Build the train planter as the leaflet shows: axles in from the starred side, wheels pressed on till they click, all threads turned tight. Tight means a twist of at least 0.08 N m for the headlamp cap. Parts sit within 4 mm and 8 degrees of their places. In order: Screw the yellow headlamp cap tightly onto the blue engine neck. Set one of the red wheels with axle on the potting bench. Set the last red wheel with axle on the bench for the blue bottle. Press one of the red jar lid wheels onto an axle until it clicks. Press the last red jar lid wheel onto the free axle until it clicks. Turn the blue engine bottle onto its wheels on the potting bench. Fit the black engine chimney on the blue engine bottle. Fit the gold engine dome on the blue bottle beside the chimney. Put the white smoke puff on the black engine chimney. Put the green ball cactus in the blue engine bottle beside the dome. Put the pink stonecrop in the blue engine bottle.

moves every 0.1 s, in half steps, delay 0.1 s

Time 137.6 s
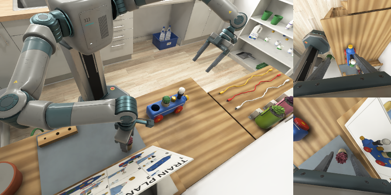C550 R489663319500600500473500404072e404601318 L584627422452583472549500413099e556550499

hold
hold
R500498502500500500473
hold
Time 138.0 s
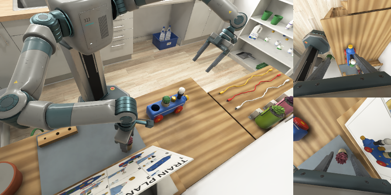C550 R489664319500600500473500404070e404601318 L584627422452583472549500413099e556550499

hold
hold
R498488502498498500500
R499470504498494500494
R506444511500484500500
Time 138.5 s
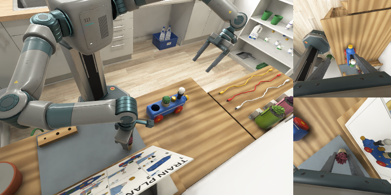C550 R489663319499600500473500404048e404601319 L584627422451583472549500413099e556550499

R515420526500474500500
R529410548500464500500
R543414570500458500500
R556430588500456500500
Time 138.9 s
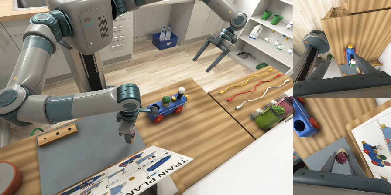C550 R492651324500600500489500401048e407596319 L584627422452583472549500413099e556550499

R564446598500456500500
R567458606500458500500
R570466609500460500500
R570472611500462500500
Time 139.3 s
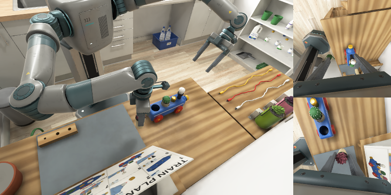C550 R503642341500600499515500401048e420592322 L584627422451583472549500413099e556550499

R571480613500460500500
R565490604502462500500
R556498590502464498500
R542506568502470498500
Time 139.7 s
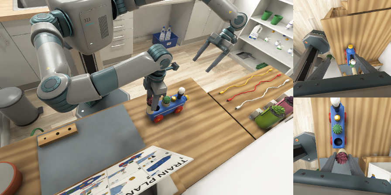C550 R515639359499600499537500407048e436590329 L584627422451583472549500413099e556550499

R526512544500478498500
R512514524500486500500
R504512509
R500508502500496500500
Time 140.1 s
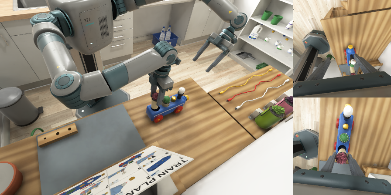C550 R520641366500600500549500413048e444591333 L584627422451583472549500413099e556550499

hold
hold
hold
R503510504e502492502
R507522507e505490503
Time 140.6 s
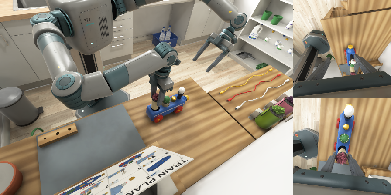C550 R520642366500600499550500413048e444591333 L584627422451583472549500413099e556550499

R507536507e505496503
R503542506
R498548502
R498546500
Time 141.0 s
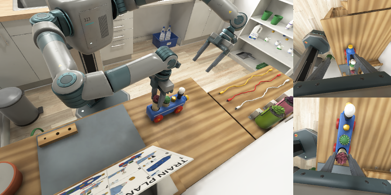C550 R522648367500600499550500413048e445590333 L584627422451583472549500413099e556550499

R498540500
R498530500
R498518500
R498510500500500498500
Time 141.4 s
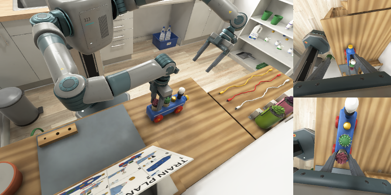C550 R522655367500600500550500413048e444594333 L584627422451583472549500413099e556550499

hold
hold
hold
hold
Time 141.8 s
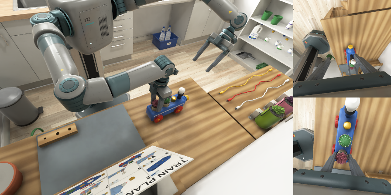C550 R522657367500600499549499413048e444595333 L584627422451583472549500413099e556550499

hold
R498500502
hold
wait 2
R496500501500500500527
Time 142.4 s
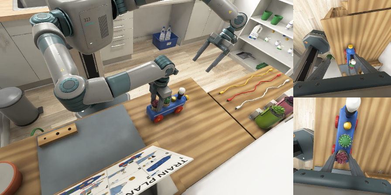C550 R522657367500600499550499413048e444595333 L584627422451583472549500413099e556550499

hold
R498500500
hold
R498494500
R498480500
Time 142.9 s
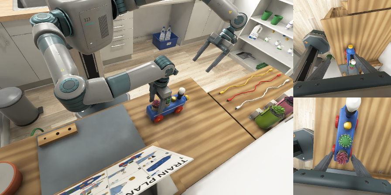C550 R522657367500600499550499413075e444595333 L584627422451583472549500413099e556550499

R498460500
R498436500
R496418501
R490402502
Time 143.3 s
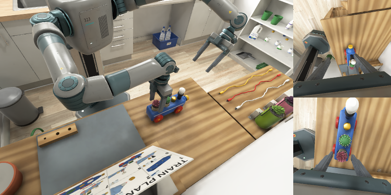C550 R522652367500600499550499413075e444593333 L584627422451583472549500413099e556550499

R478400500
R451410497
R426428493
R415454491
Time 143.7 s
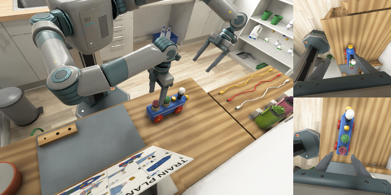C550 R519636367501600499549499413075e443584332 L584627422451583472549500413099e556550499

R421474492
R442488494
R461494497
R477496498
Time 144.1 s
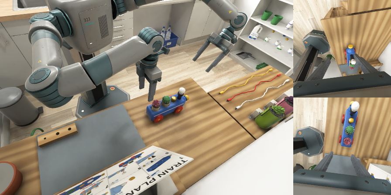C550 R506630366501600499550499413075e433581327 L584627422451583472549500413099e556550499

R486498500
R490498500
R494498501
hold
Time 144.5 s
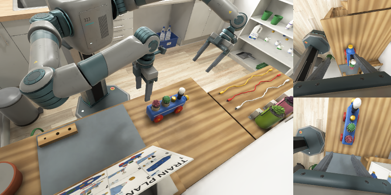C550 R503630366500600499550499413075e430581326 L584627422451583472549500413099e556550499

hold
hold
hold
hold
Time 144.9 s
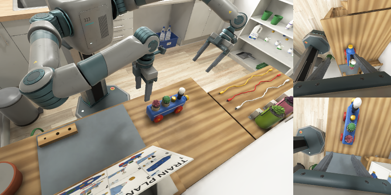C550 R503629365500600499549499413075e430581326 L584627422451583472549500413099e556550499

hold
hold
hold
hold
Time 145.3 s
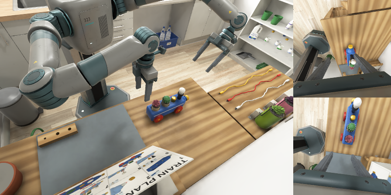C550 R503629365500600499549499413075e430581326 L584627422451583472549500413099e556550499

done
